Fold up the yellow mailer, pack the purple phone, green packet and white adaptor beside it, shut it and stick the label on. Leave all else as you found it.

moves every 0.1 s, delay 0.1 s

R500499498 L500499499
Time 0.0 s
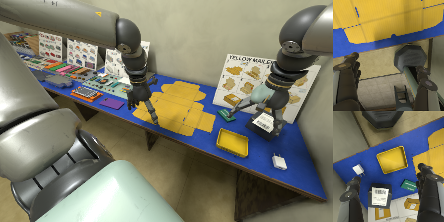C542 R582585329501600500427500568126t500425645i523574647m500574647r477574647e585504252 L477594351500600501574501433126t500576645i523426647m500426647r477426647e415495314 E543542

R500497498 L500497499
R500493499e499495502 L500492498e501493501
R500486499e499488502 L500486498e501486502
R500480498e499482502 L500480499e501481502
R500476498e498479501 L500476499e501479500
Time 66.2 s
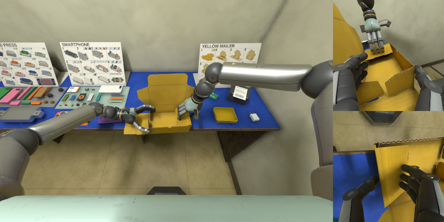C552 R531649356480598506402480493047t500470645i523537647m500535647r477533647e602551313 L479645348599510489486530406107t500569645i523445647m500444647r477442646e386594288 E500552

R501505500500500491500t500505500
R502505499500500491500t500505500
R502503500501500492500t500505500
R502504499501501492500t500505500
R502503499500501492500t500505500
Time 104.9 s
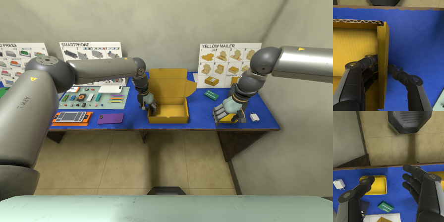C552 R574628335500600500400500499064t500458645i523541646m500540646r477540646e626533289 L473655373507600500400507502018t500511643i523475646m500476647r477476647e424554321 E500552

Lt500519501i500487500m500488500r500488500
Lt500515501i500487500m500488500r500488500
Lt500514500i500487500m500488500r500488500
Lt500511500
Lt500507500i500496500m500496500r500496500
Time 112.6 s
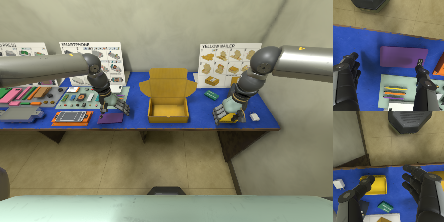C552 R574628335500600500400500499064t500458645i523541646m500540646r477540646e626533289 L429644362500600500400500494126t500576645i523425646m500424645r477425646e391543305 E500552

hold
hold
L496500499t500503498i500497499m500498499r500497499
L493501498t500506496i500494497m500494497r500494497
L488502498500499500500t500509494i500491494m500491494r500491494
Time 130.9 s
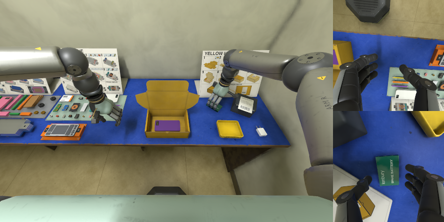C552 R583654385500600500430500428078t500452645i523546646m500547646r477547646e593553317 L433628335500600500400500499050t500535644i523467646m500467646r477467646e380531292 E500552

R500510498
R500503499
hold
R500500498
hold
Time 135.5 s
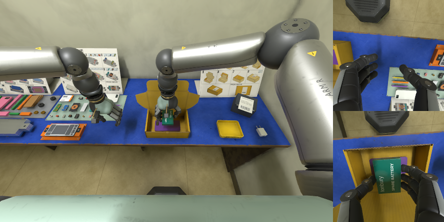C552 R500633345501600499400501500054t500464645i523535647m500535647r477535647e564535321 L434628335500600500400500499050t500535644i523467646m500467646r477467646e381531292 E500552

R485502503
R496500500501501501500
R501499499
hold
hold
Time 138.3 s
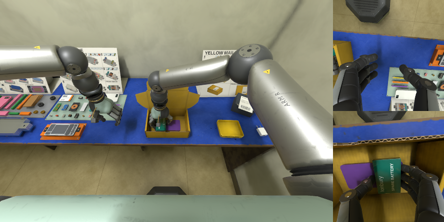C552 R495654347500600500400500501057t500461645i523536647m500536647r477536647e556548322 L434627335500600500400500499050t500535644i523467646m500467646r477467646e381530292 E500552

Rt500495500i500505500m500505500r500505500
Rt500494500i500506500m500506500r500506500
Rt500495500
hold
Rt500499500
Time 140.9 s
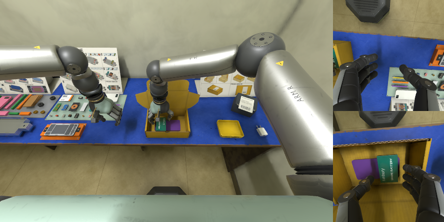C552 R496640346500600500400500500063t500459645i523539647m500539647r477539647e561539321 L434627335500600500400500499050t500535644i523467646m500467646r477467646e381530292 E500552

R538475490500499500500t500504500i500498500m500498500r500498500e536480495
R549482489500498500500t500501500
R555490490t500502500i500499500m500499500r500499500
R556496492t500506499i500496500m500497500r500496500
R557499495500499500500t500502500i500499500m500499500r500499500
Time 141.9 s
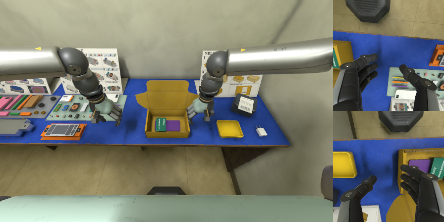C552 R549633340500600500400500496055t500463645i523536647m500536647r477536647e610533304 L433628335500600500400500499050t500535644i523467646m500467646r477467646e380531292 E500552

R558503497500499500500e536505472
R557503496e531504472
R557502497500499499500e530507471
R556502497e526507472
R556503497e523506472
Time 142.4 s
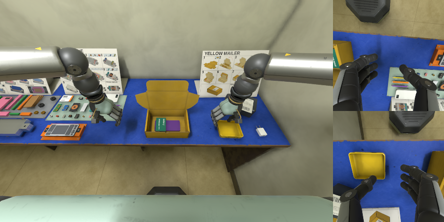C552 R581635339500600500400499494055t500463645i523536647m500536647r477536647e629536287 L433628335500600500400500499050t500535644i523467646m500467646r477467646e380531292 E500552

R557503497500499499500
R557504497
R557505497
R557506497
R556506497e510505482
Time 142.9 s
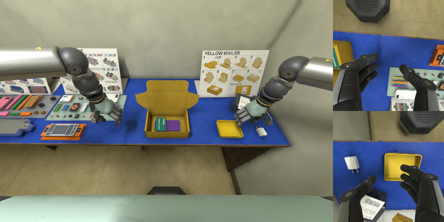C552 R611638337500600499400500493055t500463645i523536647m500536647r477536647e638541273 L433627335500600500400500499050t500535644i523467646m500467646r477467646e380531292 E500552

R553506497e507505487
R550505498
R537504498
R523502498
R510500498
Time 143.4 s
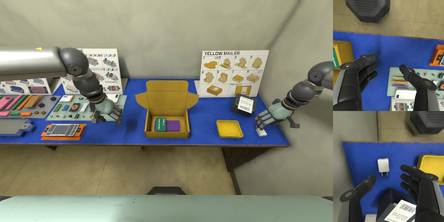C552 R636641337500600499400500493056t500463645i523536647m500536647r477536647e641544268 L433628335500600500400500499050t500535644i523467646m500467646r477467646e380531293 E500552

R502499499
R499498499501500500500
hold
R499499499
hold
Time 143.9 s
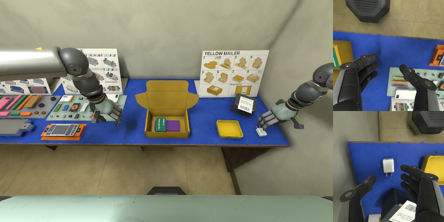C552 R638641336500600500400500493056t500463645i523536647m500536647r477536647e641544267 L433628335500600500400500499050t500535644i523467646m500467646r477467646e380531293 E500552

hold
R498499499
R497498499
hold
hold
hold
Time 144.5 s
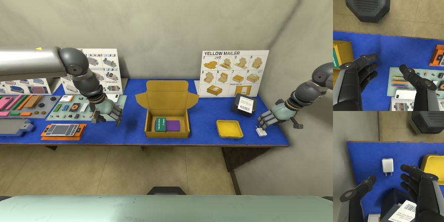C552 R638641336500600500400500493056t500463645i523536647m500536647r477536647e641544267 L433628335500600500400500499050t500535644i523467646m500467646r477467646e380531292 E500552

R499506499
R499514498
R499523496e499514505
R499529495e499517505
R500527495e499514504
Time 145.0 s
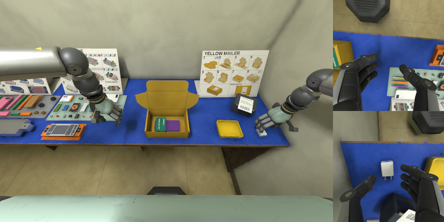C552 R638651335500600500400500493056t500463645i523536647m500536647r477536647e641549268 L433628335500600500400500499050t500535644i523467646m500467646r477467646e380531292 E500552

R499520497e498513504
R499512498
R499506498
R499501499
hold
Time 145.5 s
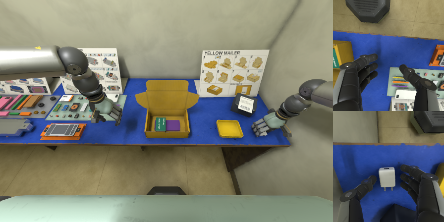C552 R638657335500600500400500493056t500463645i523536647m500536647r477536647e641552269 L433627335500600500400500499050t500535644i523467646m500467646r477467646e380531292 E500552

hold
Rt500502500i500498500m500498500r500498500
Rt500505500i500495500m500495500r500495500
Rt500509500i500491500m500491500r500491500
Rt500511500i500489500m500489500r500489500
Rt500512500i500488500m500488500r500488500
Rt500503500i500499500m500499500r500499500
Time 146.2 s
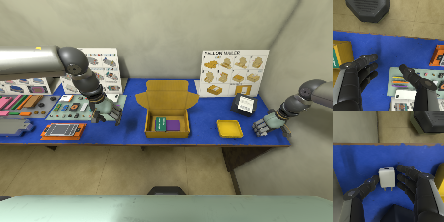C552 R638657335500600500400500493034t500473645i523525647m500525647r477524647e641552269 L433627335500600500400500499050t500535644i523467646m500467646r477467646e380531292 E500552

Rt500506498i500497499m500498499r500498499
Rt500510496i500496498m500496498r500496498
Rt500511496i500494498m500494498r500494498
Rt500510497i500493498r500494498
Rm500494499r500494499
R499496499
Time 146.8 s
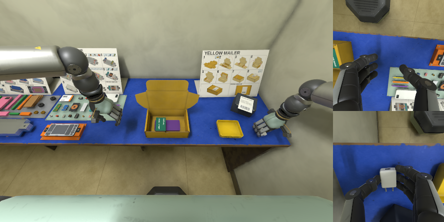C552 R638657335500600500400500493032t500475644i523524646m500524646r477524646e641552269 L433627335500600500400500499050t500535644i523467646m500467646r477467646e380531292 E500552

R499492499i500494499
R496484500
R490477500
R476476501
R463480501
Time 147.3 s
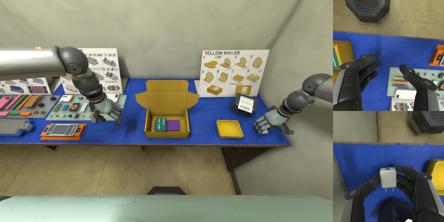C552 R632649335500600500400500493032t500475644i523524647m500524646r477524646e642550267 L433627335500600500400500499050t500535644i523467646m500467646r477467646e380531292 E500552

R452484502
R446487502499501500500e491493520
R444489503e487491526
R444489503e487491525
R443489502e484493528
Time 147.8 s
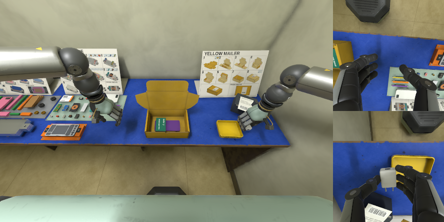C552 R605643337500600500400500494032t500475644i523524647m500524646r477524646e637546277 L433628335500600500400500499050t500535644i523467646m500467646r477467646e380531292 E500552

R442489502500501500500e480491531
R442489502e476484533
R444490502e474485532
R444490503500501501500e470490533
R443491503e467491533
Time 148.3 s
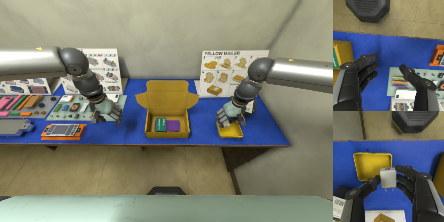C552 R574637339500600500400500496032t500475644i523524647m500524646r477524646e625540293 L433628335500600500400500499050t500535644i523467646m500467646r477467646e380531292 E500552

R443492503500501500500e462486533
R443492504500502500500e457484532
R444492504
R443492503500502501500
R444493504
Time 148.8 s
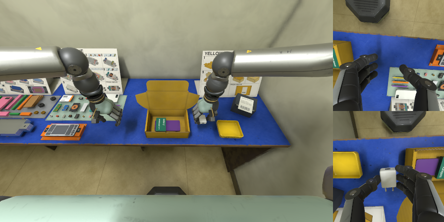C552 R543634342501600500400501499032t500475644i523524647m500524646r477524646e603534310 L434628335500600500400500499050t500535644i523467646m500467646r477467646e381531292 E500552

R446494505500501501500e453498521
R448499506500501500500
R452502508
R464504507
R478503506
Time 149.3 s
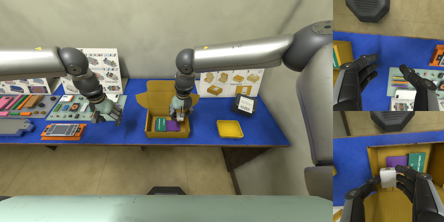C552 R517633346501600499400501500032t500475644i523524647m500524646r477524646e579535319 L434628335500600500400500499050t500535644i523467646m500467646r477467646e381531292 E500552

R491501503
hold
R501499499
hold
hold
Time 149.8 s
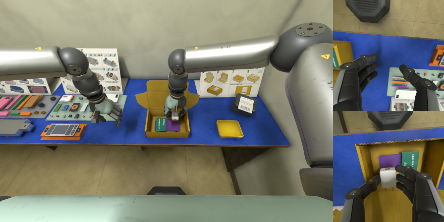C552 R514634347501600500400501500032t500475644i523524647m500524646r477524646e577536320 L434628335500600500400500499050t500535644i523467646m500467646r477467646e381531292 E500552

hold
R502499499
R503500499
hold
R502499499
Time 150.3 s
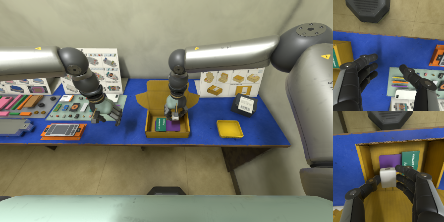C552 R514634347501600500400501500032t500475644i523524647m500524646r477524646e577536319 L434628335500600500400500499050t500535644i523467646m500467646r477467646e381531292 E500552

hold
hold
R500507498
R499517498
R499529499
R500537499e494520504
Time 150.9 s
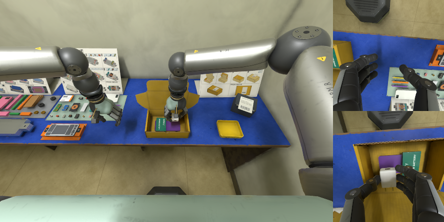C552 R514639347501600500400501500032t500475644i523524647m500524646r477524646e576541321 L434628335500600500400500499050t500535644i523467646m500467646r477467646e381531292 E500552

R500535498
R500526499
R501516499
R501508499
hold
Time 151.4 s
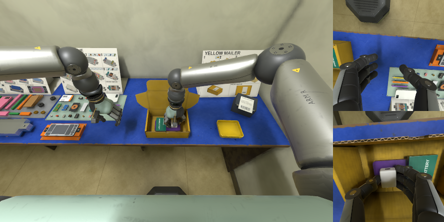C552 R514654347501600500400501500032t500475644i523524647m500524646r477524646e574548322 L434627335500600500400500499050t500535644i523467646m500467646r477467646e381531292 E500552

R501500498
hold
hold
Rt500507499i500495499m500496499r500495499
Rt500502500i500498500m500499500r500498500
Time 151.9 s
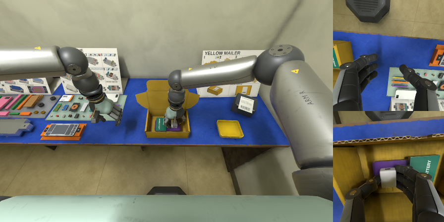C552 R514654347500600500400500500032t500474645i523524647m500524646r477524646e574548322 L434627335500600500400500499050t500535644i523467646m500467646r477467646e381531292 E500552

Rt500500499i500501500m500501500r500501500
Rt500500499
Rt500500499i500501500m500501500r500501500
Rt500499500i500501500m500501500r500501500
Rt500497500i500503500m500503500r500503500
Rt500494500i500506500m500506500r500506500
hold
Rr500504500
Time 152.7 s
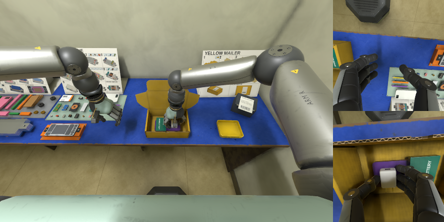C552 R514654347501600500400501500042t500469644i523529647m500529647r477529647e574548322 L434627335500600500400500499050t500535644i523467646m500467646r477467646e381531292 E500552

hold
Rt500499501
R501498499
hold
hold
hold
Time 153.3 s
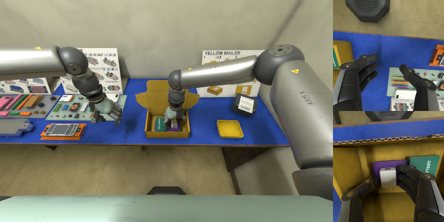C552 R514654347501600500400501500047t500466645i523531647m500531647r477531647e574548322 L434627335500600500400500499050t500535644i523467646m500467646r477467646e381531292 E500552

R501498499
R501497499
R501495499
R501489499
R501483500
R500481500
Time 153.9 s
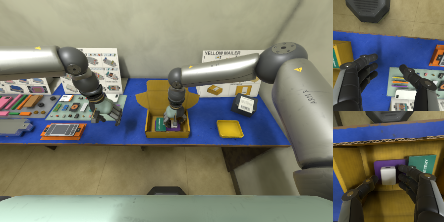C552 R514650347501600500400501500047t500466645i523531647m500531647r477531647e575545321 L434627335500600500400500499050t500535644i523467646m500467646r477467646e381531292 E500552

R500484499
R501491499
hold
R501499499
hold
R501498499t500499500i500502500m500502500r500502500
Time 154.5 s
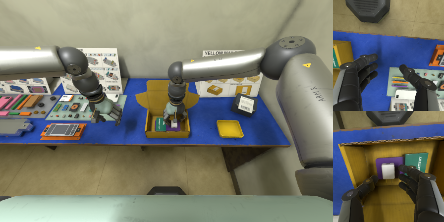C552 R514645347501600500400501500047t500466645i523531647m500531647r477531647e575543321 L434627335500600500400500499050t500535644i523467646m500467646r477467646e381531292 E500552

R501492499
R503484498
R511476494
R521472489e523481492
R533476484e533480488
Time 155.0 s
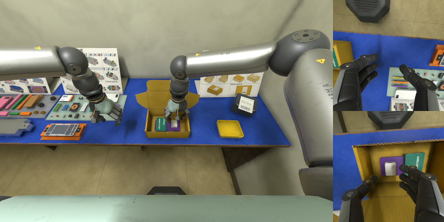C552 R518636344500600500400500500049t500466645i523533647m500533647r477533647e582537319 L434627335500600500400500499050t500535644i523467646m500467646r477467646e381531292 E500552

R542483480e539476483
R547489477e542481480
R549491476e546490477
R549494476e545497475
R548495476e545498472
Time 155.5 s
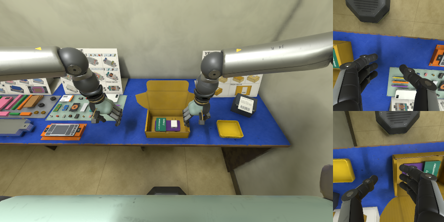C552 R543630333500600500400500500049t500466645i523533647m500533647r477533647e605529307 L433628335500600500400500499050t500535644i523467646m500467646r477467646e381531292 E500552

R548494476e543500469
R548495476e542503466
R547495477e540504463
R543495479
R533496483
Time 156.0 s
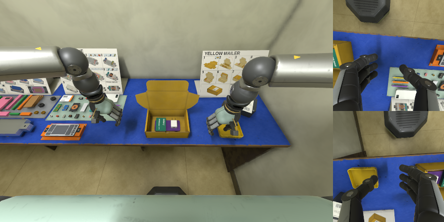C552 R568628321500600500400500500049t500466645i523533647m500533647r477533647e628531287 L433628335500600500400500499050t500535644i523467646m500467646r477467646e380531292 E500552

R521498489
R510499495
R502499498
hold
hold
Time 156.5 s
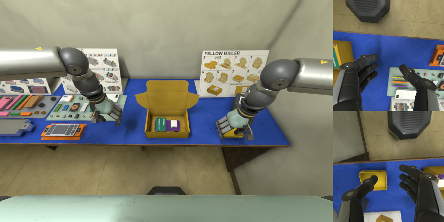C552 R574627318500600500400500500049t500466645i523533647m500533647r477533647e632533281 L433628335500600500400500499050t500535644i523467646m500467646r477467646e380531292 E500552

hold
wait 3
R499499499
hold
hold
hold
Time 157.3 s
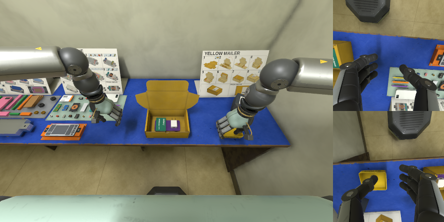C552 R573627318500600500400500500049t500466645i523533647m500533647r477533647e632532282 L433628335500600500400500499050t500535644i523467646m500467646r477467646e380531292 E500552

B496500500
B483500499
B467500498
B455500498
B453500498
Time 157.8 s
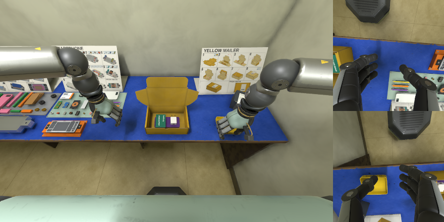C552 R573627316500600499400500500049t500466645i523533647m500533647r477533647e632532279 L433628334500600500400500499050t500535644i523467646m500467646r477467646e380531290 E500552

R500499498 B459500498
B473500499
B488500500
hold
hold
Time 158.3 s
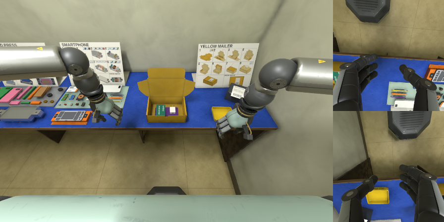C552 R573628319500600500400500500049t500466645i523533647m500533647r477533647e632533283 L433628336500600500400500499050t500535644i523467646m500467646r477467646e381531293 E500552

hold
hold
hold
hold
hold
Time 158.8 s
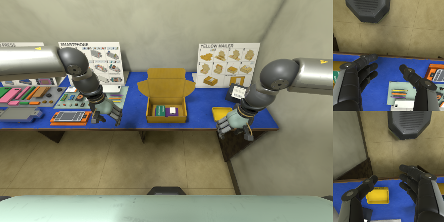C552 R573627318500600500400500500049t500466645i523533647m500533647r477533647e632533282 L433627336500600500400500499050t500535644i523467646m500467646r477467646e380531293 E500552

hold
hold
R498496503500503502500t500503500i500498500m500498500r500498500 L507500503500500499500t500499500i500502500m500502500r500501500
R496493508500507505500t500505500i500495500m500495500r500495500 L515501510500500497500t500496500i500504500m500505500r500504500
R493490517499513509500t500506500i500495500 L527503520500500495500i500504500
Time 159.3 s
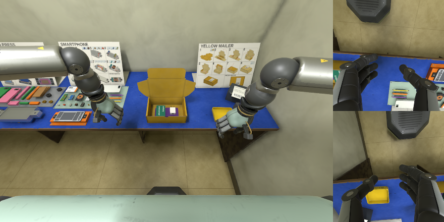C552 R572626320497600500400497505046t500468645i523531647m500531647r477531647e633533281 L437628338502600500400502499047t500534644i523469646m500469647r477468646e383531295 E500552

R490487524499518511500t500506500i500495500m500495500r500495500 L537505528500500493500t500496500i500504500m500505500r500504500
R488484528498521513500t500502500i500499500m500499500r500499500 L544506533500500492500t500496500i500504500m500504500r500504500
R487483529496522515500t500506498i500497499m500497499r500497499 L546507534501500492500t500496500i500504500r500504500e532507527
R486483530495522515500t500501500i500497500m500497500r500497500 L546506533501500492500t500499500i500501500m500501500r500500501e533507525
R486482530494522514500t500504499i500498500m500498500r500498500 L543505532501500493500t500492499i500503500m500504500r500503500e534508523
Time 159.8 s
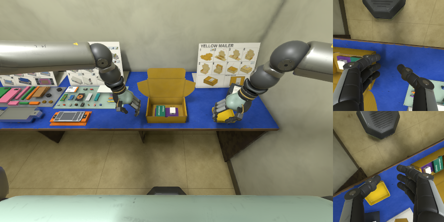C552 R565618335472596499413475542035t500474644i523526646m500526646r477526646e633535280 L459632355515599499401515499037t500529645i523474646m500475646r477473646e398535308 E500552

R484480533493521515500t500499500 L536504526501500495500t500498500i500501500m500501500r500502500
R483479536492521515500 L526503519501500496500t500495499i500502499m500502499r500503499
R482478538490520514500e488500518 L513501510t500501500i500500501m500499500r500501500
R481476539489519515500e485501521 L504500503t500501501i500500501
R481476539489519515500e484503521
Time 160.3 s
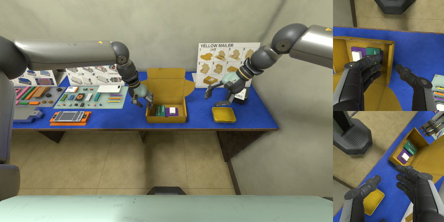C552 R556607355447585499445466576034t500473644i523525647m500525646r477525646e628536288 L472633365521598500402521499032t500526644i523475647m500476646r477475646e408537314 E500552

R481477539488519514500 L499501498
R481477540486518514500 L499507498
R481478540485517515500 L499514499
R479479539485516515500 L499522499
R478481535484515514500 L499527499
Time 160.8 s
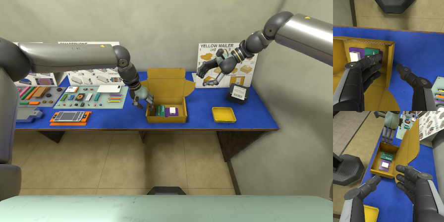C552 R545594377426567499481480596035t500473645i523525647m500525646r477525646e617539301 L472639364521598500402521499033t500527645i523475647m500476646r477475646e408541315 E500552

R476486530485513513500 L500522499
R474493523487510511500 L500514498
R473501514492507508500 L500507498
R474507506496504504500
R476511501
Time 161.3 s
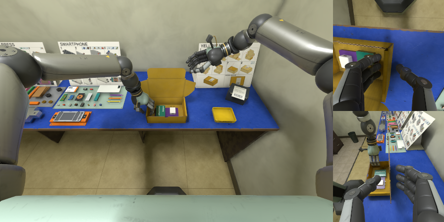C552 R532592389415553500499499600035t500473645i523525647m500525646r477525646e606547309 L472647364521598500402521499033t500527645i523475647m500476646r477475646e409545315 E500552

R477512499
R482510498
R488507498
R494502498
hold
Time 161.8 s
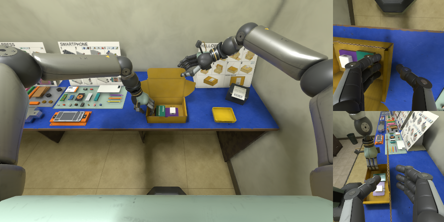C552 R524597389415553500500499600035t500473645i523525647m500525646r477525646e603551311 L472647364521598500402521499033t500527645i523475647m500476646r477475646e409545315 E500552

hold
hold
Rt500501500i500498500m500499500r500499500 L499499499t500498500i500503500m500501500r500501500
Rt500504500i500495500m500495500r500495500 Lt500495500i500506500m500504500r500504500
Lt500495500r500504500
Rt500504500i500495500m500495500r500495500 Lt500495500i500506500m500504500r500504500
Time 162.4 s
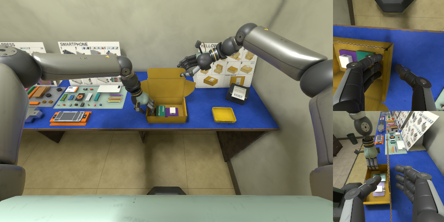C552 R524597389415553500500499600029t500476644i523522647m500522646r477522646e604551311 L472647364521598500402521499027t500523645i523480647m500478646r477478646e409545315 E500552

Rt500504500i500495500m500495500r500495500 Lt500495500i500506500m500504500r500504500
Rt500504500i500495500m500495500r500495500 Lt500495500i500506500m500504500r500504500
Rt500504500i500495500m500495500r500495500 Lt500495500i500506500m500504501r500504501
Rt500504500i500495500m500495500r500495500 Lt500495500i500501499m500504500r500504500
Rt500504500i500495500m500495500r500495500 Lt500495500m500505500r500505500
